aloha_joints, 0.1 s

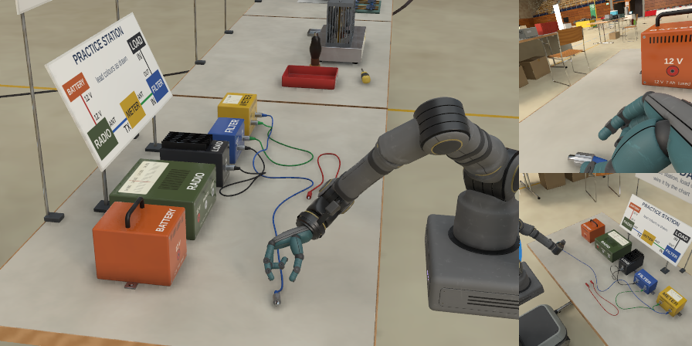R joints 120 -50 125 125 -46 -71 111, 468 216 45, -8 79 -61, 99 10 0, 17, tips 13 19 104, 13 60 105, 5 36 62. Torso joints 438. Base. Camera 296 1444 821, 16 -90 -41, -98 -18 1
[2.088, -0.879, 2.185, 2.175, -0.808, -1.245, 1.945, 0.21, 0.013, 0.019, 0.104, 0.013, 0.060, 0.105, 0.005, 0.036, 0.062, 0.438, 0.000, 0.000, 0.000]

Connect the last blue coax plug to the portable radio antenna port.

[2.162, -0.987, 2.251, 2.059, -0.832, -1.322, 1.926, 0.21, 0.013, 0.019, 0.104, 0.013, 0.060, 0.105, 0.005, 0.036, 0.062, 0.438, 0.000, 0.000, 0.000]
